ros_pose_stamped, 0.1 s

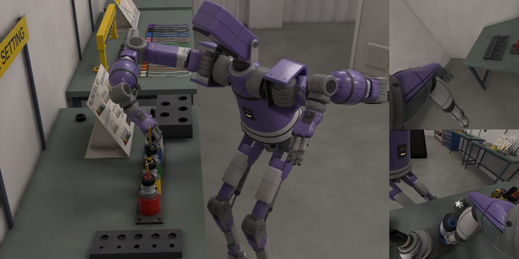R 398 -214 157, -34 -18 -92, -2 98 -18, 50, tips 16 14 124, 25 79 125, 7 80 125, -10 43 56. L 335 429 323, 0 0 -100, -99 -17 0, 96, tips 15 12 123, 21 -106 124, 4 -106 125, -13 -107 122. Base. Camera 1569 1147 1217, -62 -60 -50, -69 73 -1
right_pose: {position: {x: 0.3979, y: -0.2141, z: 0.1568}, orientation: {x: -0.006, y: -0.981, z: 0.091, w: 0.171}}
right_gripper: {position: 0.0498}
right_thumb: {thumb_x: 0.0158, thumb_y: 0.0143, thumb_z: 0.1243}
right_index: {index_x: 0.0245, index_y: 0.0786, index_z: 0.1251}
right_middle: {middle_x: 0.0066, middle_y: 0.0797, middle_z: 0.1251}
right_ring: {ring_x: -0.0103, ring_y: 0.0425, ring_z: 0.0558}
left_pose: {position: {x: 0.3347, y: 0.4286, z: 0.3225}, orientation: {x: -0.765, y: 0.644, z: -0.001, w: 0.001}}
left_gripper: {position: 0.0960}
left_thumb: {thumb_x: 0.0151, thumb_y: 0.0120, thumb_z: 0.1231}
left_index: {index_x: 0.0211, index_y: -0.1057, index_z: 0.1242}
left_middle: {middle_x: 0.0040, middle_y: -0.1062, middle_z: 0.1253}
left_ring: {ring_x: -0.0125, ring_y: -0.1069, ring_z: 0.1215}
base: {forward: 0.0000, left: 0.0000, turn_left: 0.000}

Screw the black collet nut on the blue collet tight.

right_pose: {position: {x: 0.3973, y: -0.2128, z: 0.1570}, orientation: {x: 0.232, y: -0.953, z: 0.130, w: 0.144}}
right_gripper: {position: 0.0529}
right_thumb: {thumb_x: 0.0156, thumb_y: 0.0129, thumb_z: 0.1243}
right_index: {index_x: 0.0245, index_y: 0.0800, index_z: 0.1251}
right_middle: {middle_x: 0.0065, middle_y: 0.0811, middle_z: 0.1254}
right_ring: {ring_x: -0.0103, ring_y: 0.0426, ring_z: 0.0557}
left_pose: {position: {x: 0.3347, y: 0.4289, z: 0.3222}, orientation: {x: -0.765, y: 0.644, z: -0.002, w: 0.001}}
base: {forward: -0.0002, left: 0.0001, turn_left: 0.000}
